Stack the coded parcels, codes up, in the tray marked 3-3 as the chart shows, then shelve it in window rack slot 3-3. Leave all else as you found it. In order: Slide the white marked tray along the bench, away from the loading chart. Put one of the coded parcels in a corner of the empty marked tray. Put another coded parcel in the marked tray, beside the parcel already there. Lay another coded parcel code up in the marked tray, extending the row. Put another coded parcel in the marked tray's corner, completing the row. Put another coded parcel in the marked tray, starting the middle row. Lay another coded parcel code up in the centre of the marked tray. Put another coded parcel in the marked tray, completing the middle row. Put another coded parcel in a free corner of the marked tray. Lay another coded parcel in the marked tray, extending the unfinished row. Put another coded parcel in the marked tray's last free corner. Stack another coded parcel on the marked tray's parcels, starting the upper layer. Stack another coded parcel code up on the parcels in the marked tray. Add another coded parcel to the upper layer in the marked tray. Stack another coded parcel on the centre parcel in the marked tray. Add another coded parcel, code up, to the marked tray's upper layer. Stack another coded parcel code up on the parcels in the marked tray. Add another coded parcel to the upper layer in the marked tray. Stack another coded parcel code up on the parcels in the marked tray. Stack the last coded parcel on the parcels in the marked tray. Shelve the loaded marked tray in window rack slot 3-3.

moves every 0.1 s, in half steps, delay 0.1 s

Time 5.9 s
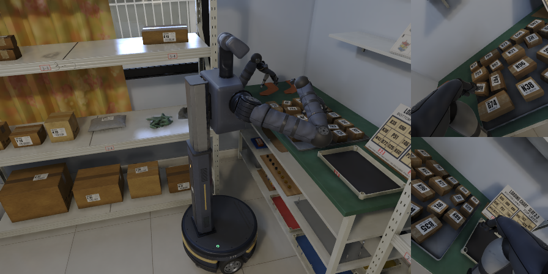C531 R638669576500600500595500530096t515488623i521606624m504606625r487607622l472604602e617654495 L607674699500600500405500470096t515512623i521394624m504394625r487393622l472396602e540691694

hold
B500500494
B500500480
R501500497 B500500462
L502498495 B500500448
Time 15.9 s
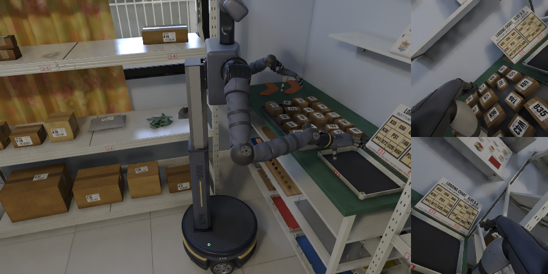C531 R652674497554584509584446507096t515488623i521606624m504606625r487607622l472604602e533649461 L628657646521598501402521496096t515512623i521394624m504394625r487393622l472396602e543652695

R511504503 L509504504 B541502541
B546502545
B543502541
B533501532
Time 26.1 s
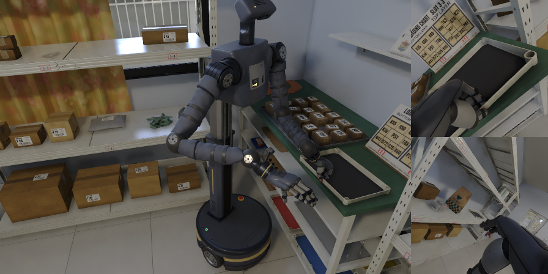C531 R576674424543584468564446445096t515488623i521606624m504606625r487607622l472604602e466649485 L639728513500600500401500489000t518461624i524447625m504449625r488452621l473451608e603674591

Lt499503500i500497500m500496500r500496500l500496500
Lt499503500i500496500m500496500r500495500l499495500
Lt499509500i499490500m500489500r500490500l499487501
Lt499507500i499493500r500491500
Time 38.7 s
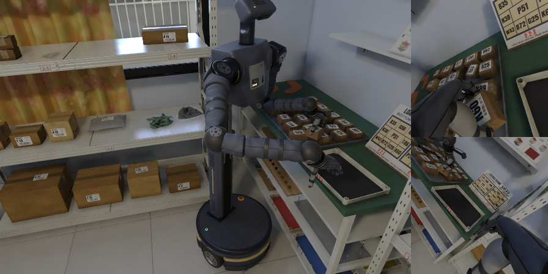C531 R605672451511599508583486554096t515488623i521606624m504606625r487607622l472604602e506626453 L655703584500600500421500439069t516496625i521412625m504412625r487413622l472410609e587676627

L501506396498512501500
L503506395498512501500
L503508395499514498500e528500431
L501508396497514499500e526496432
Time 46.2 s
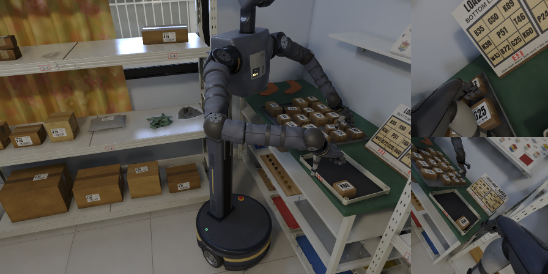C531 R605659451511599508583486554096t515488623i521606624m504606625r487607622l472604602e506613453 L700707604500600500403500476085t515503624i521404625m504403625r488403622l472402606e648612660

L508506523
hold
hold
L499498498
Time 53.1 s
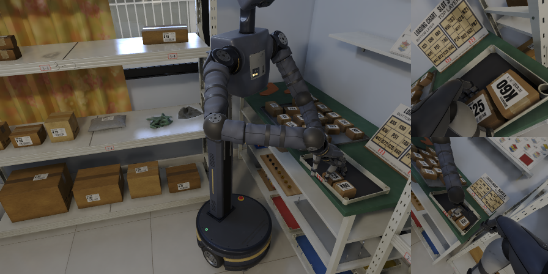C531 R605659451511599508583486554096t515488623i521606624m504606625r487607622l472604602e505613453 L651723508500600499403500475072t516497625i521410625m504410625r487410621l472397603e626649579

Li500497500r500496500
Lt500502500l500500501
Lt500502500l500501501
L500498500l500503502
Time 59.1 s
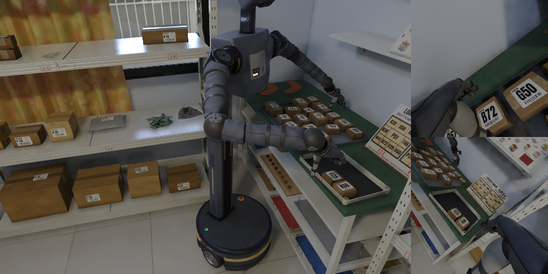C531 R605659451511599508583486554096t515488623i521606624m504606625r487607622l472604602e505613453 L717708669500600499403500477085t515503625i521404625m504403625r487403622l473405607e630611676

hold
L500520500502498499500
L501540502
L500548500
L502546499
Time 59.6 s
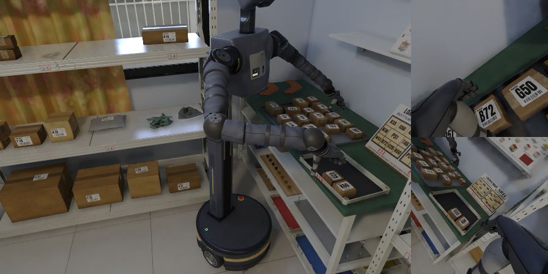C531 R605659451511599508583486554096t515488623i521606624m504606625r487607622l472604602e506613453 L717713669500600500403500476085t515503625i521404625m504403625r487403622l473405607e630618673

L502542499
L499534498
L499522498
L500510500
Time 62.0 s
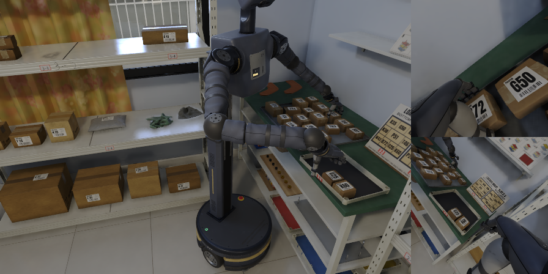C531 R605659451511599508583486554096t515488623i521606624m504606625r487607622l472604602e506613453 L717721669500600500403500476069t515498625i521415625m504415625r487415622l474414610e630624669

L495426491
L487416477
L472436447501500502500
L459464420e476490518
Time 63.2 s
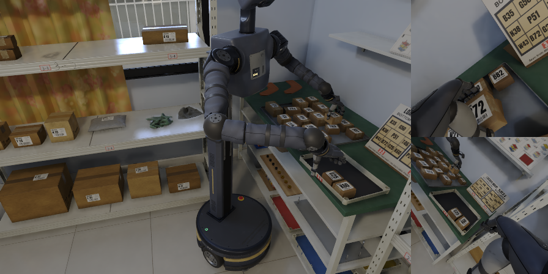C531 R605659451511599508583486554096t515488623i521606624m504606625r487607622l472604602e506613453 L693700621500600501403500475069t515498625i521415625m503415625r487415622l474414610e622624675

L451500406
L453500405
L453502405
L451504406e499558441
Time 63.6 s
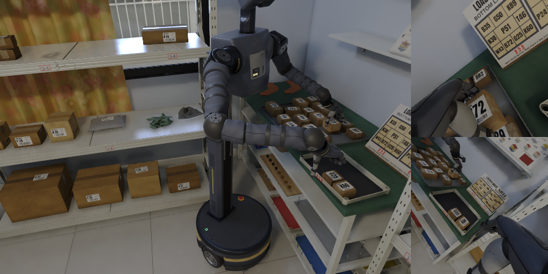C531 R605659451511599508583486554096t515488623i521606624m504606625r487607622l472604602e506613453 L684700603500600500403500475069t515498625i521415625m503415625r487415622l474414610e621633667

L451504406e498556436
L453504405498500501500e495554430
L453504405e492552424
L451506406e491548420
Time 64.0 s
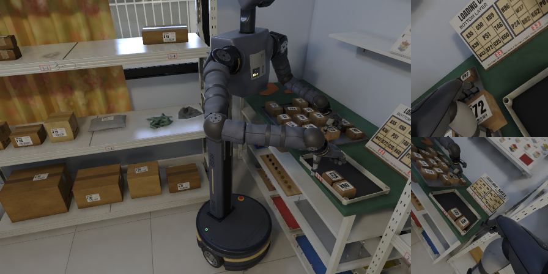C531 R605659451511599508583486554096t515488623i521606624m504606625r487607622l472604602e506613453 L672701579500600500403500474069t515498625i521415625m503415625r487415622l474413610e620649649

L451506406e489544416
L451506406500498500500t499486500m501504500r501502500e486538414
L452508408e485532412
L454510407e485528412
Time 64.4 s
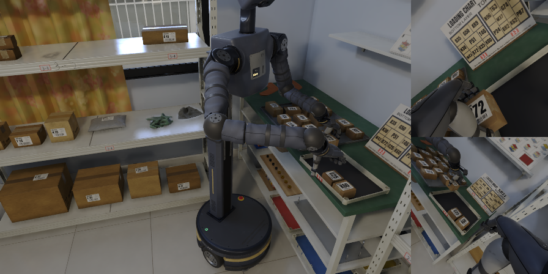C531 R605659451511599508583486554096t515488623i521606624m504606625r487607622l472604602e506613453 L663703560500600500404500474069t515498625i521415625m504415625r488415622l474413610e618656635

L454512407e482522411
L452512408e480516412
L455514413498500501500e479510418
L460514421e480506424
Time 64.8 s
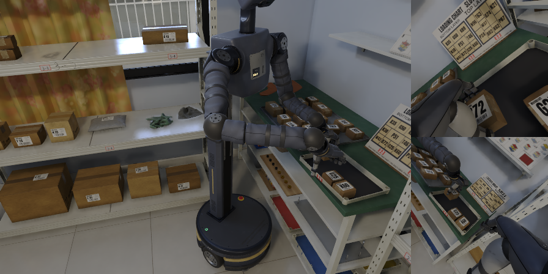C531 R605660451511599508583486554096t515488623i521606624m504606625r487607622l472604602e506613453 L651706537500600500404500473069t514498625i521415625m504415625r488415622l473413610e613662610

L468512440e484502443
L477508460e489500460
L488504479
hold
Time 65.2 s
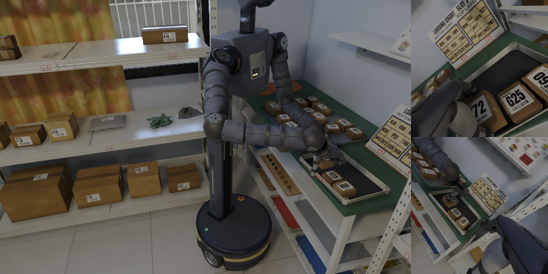C531 R605660451511599508583486554096t515488623i521606624m504606625r487607622l472604602e506613453 L646708527500600500404500473069t514498625i521415625m504415625r488415622l473413610e610662601

hold
hold
L504516502t501486501m500504500r500502500
L504534502501502497500
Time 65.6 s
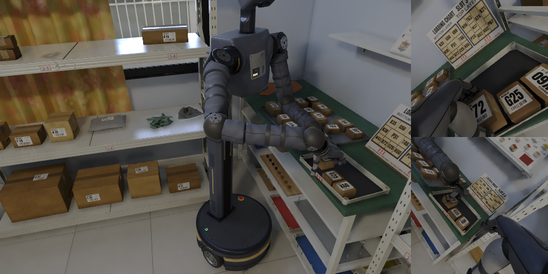C531 R605659451511599508583486554096t515488623i521606624m504606625r487607622l472604602e506613453 L646709527499600500404499473069t514498625i521415625m504415625r488415622l473413610e610662601

L501544502
L500546500
L500540500
L500532500
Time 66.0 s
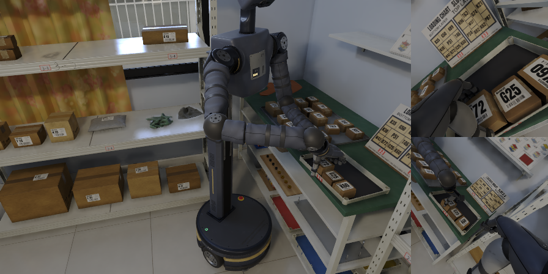C531 R605659451511599508583486554096t515488623i521606624m504606625r487607622l472604602e506613453 L647719527501600500403501474069t515498625i521415625m504415626r488415622l473412610e609662600

L501524502
L499516503t500489500i500506500m500503500
Lt500496500i500502500m500501500r500501500l500499500
L500502500t500501500i500499500m500499500r500499500
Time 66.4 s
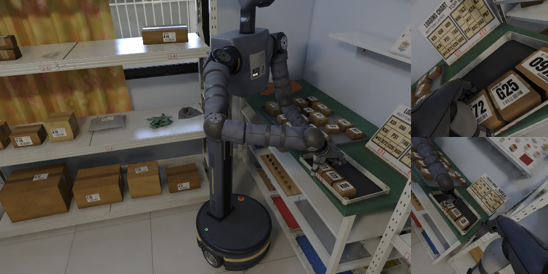C531 R605659451511599508583486554096t515488623i521606624m504606625r487607622l472604602e506613453 L646723527501600500403501474069t515499625i521415626m504414626r488415622l473412610e608662600

Lt500502500i500498500m500498500r500498500l500498499
Lt500503501i500497500m500497500r500496500l500497499
Lr500497500
Lt500502500l500499500
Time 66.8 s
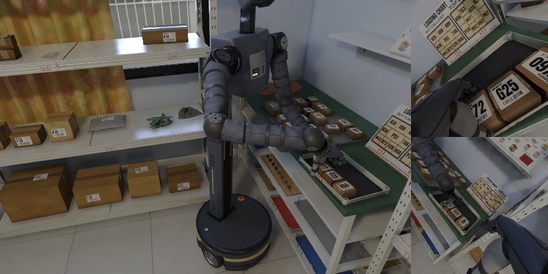C531 R605659451511599508583486554096t515488623i521606624m504606625r487607622l472604602e506613453 L647723527501600500403500474075t515501626i521411626m504412626r488411622l473409608e608662600

hold
L498498501
L498482501
L500462500
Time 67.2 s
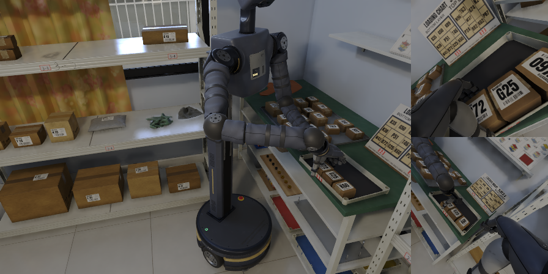C531 R605660451511599508583486554096t515488623i521606624m504606625r487607622l472604602e506613453 L646722527500600500403500474076t515502625i521411625m504411626r488411622l473409609e608662600

L502442499t500498500i500499500m500499500r500499500l500499500e515496506
L501432502t500497500i500495500m500495500r500495500l499497499
L500442500r500495500l499496499
L500460500
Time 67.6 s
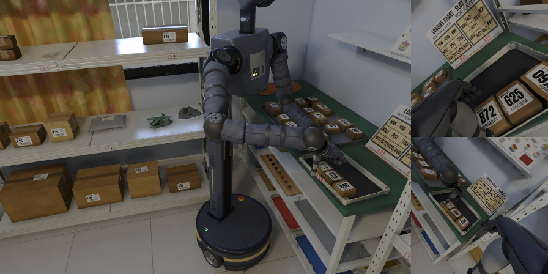C531 R605659451511599508583486554096t515488623i521606624m504606625r487607622l472604602e506613453 L646708527501600500403501474078t515500625i522407626m504407626r488407622l473407608e610662601

L500478500l500497499
Lt500501500
hold
hold
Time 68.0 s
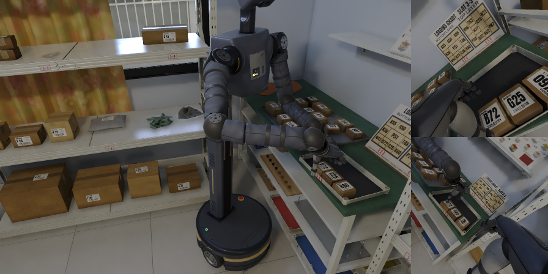C531 R605659451511599508583486554096t515488623i521606624m504606625r487607622l472604602e506613453 L646705527501600500403501474079t515500625i522406626m504406626r488406622l473405607e611662601

L513492515
L528482537
L542478557500498500500
L549476571t500503500i499497500m500497500r500497500l500498499e528492562
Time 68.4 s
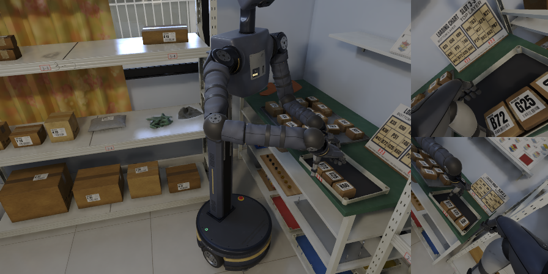C531 R605660451511599508583486554096t515488623i521606624m504606625r487607622l472604602e506613453 L651703533501600500403501474079t515500625i522406626m504406626r488406622l473405607e612662605

L553480581501498502500e531488570
L554486587501496502500e525486576
L550492589500496500500e518484580
L545496592e512480583
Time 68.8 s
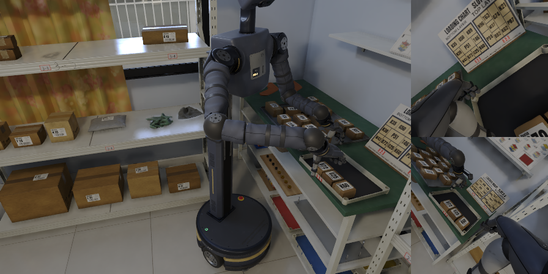C531 R605660451511599508583486554096t515488623i521606624m504606625r487607622l472604602e506613453 L664699553500600500404500472085t515503625i521403625m504404626r487403622l473404607e619658625

L538500596500498500500e507476586
L530502598500496500500e501472587
L522502600e495466588
L516502601500496500500e491460590
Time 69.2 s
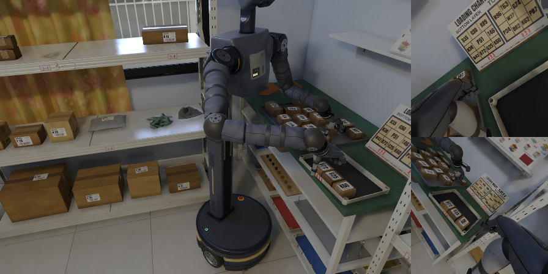C531 R605659451511599508583486554096t515488623i521606624m504606625r487607622l472604602e506613453 L671699575500600500405500470085t515504625i521403625m504404626r487403622l473404607e619652644

L505504603
L495504601500498500500
L484504601502496499500
L473506598502496499500
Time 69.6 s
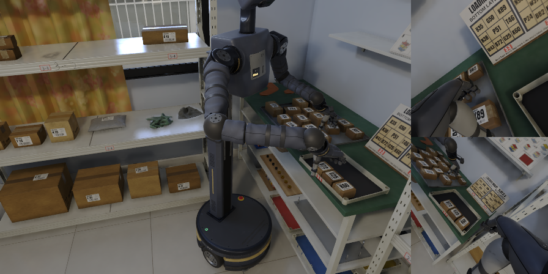C531 R605659451511599508583486554096t515488623i521606624m504606625r487607622l472604602e506613453 L670700598500600500405500467085t515504625i521403625m504404626r487403622l473404607e614641664

L464508594500496500500e465436575
L456510592
L445510586500498500500
L436512582502496499500e441442550
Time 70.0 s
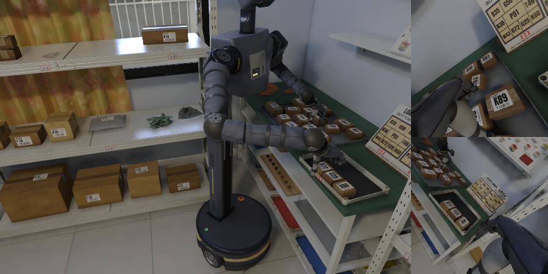C531 R605659451511599508583486554096t515488623i521606624m504606625r487607622l472604602e506613453 L660702618500600499406500466085t515504625i521403625m504404626r487403622l473404607e604627679

L432514578
L428516571501496502500
L430518563e436458525
L435518555500498500500
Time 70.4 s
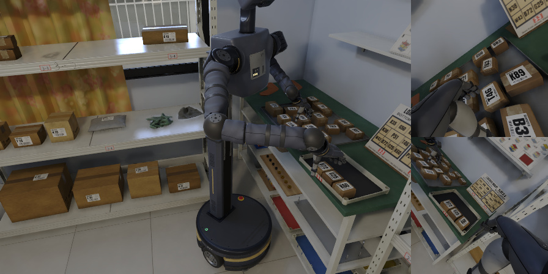C531 R605659451511599508583486554096t515488623i521606624m504606625r487607622l472604602e506613453 L646705632500600500407500463085t515504625i521403625m504404626r487403622l473404607e593618686

L448516541500498500500e420488501
L465512527e391516482
L480506514e418520477
hold
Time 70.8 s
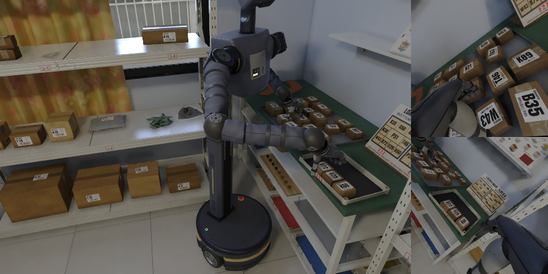C531 R605659451511599508583486554096t515488623i521606624m504606625r487607622l472604602e506613453 L636708641500600500407500462085t515504625i521403625m504404626r487403622l473404607e571616685

hold
hold
hold
hold
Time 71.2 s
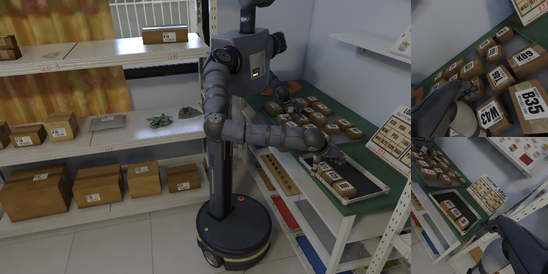C531 R605660451511599508583486554096t515488623i521606624m504606625r487607622l472604602e505613453 L636708641500600500407500462085t515504625i521403625m504404626r487403622l473404607e571616685

L500518500
L501536502
L503544501502498499500
L503546501
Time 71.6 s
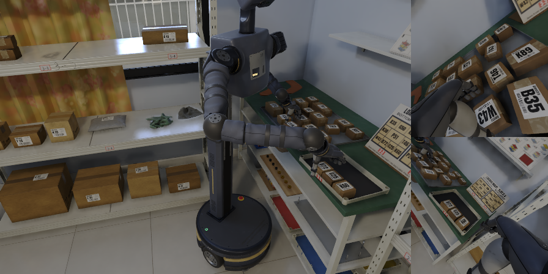C531 R605659451512599508583486554096t515488623i521606624m504606625r487607622l472604602e505613453 L636713641500600500407500462085t515504625i521403625m504404626r487403622l473404607e571618684

L501542502e504524486
L500534500
L500522500
L498512501
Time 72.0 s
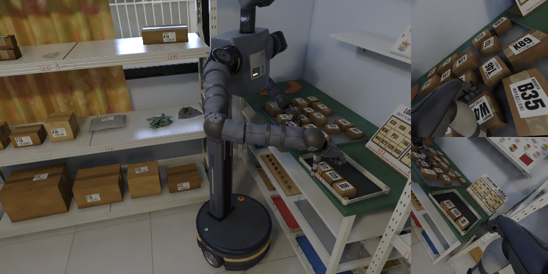C531 R605659451511599508583486554096t515488623i521606624m504606625r487607622l472604602e505613453 L637722641500600500408500462085t515504625i521403625m504404626r487403622l473404607e571625680

hold
hold
Lt500498500i500504500m500503500r500504500l500504502
Lm500504500
Li500504500r500505500l500505502
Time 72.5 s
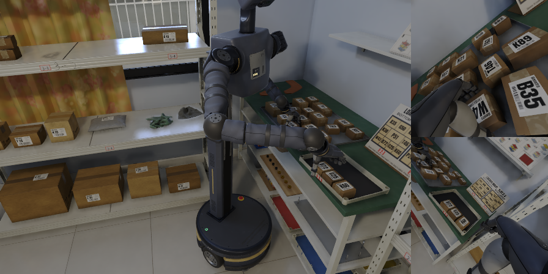C531 R605659451511599508583486554096t515488623i521606624m504606625r487607622l472604602e506613453 L637723641500600500408500462082t515502625i521405626m504405626r488405622l473406608e570626679

Lt500498500i500504500m500504500r500505500l500505501
Li500504500m500504500r500505500l499505501
Li501504500m500504500r500505500l499504500
Lt500498499i501504500m500505499r500505500l500504500
